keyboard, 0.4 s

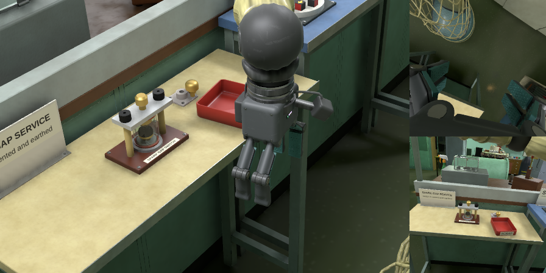R 63 641 801, 0 100 0, -47 0 -88, 112. Base. Camera 918, -3 58 82, 100 6 0

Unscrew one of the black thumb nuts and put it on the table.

> a1 w1 B 38 1 2.6
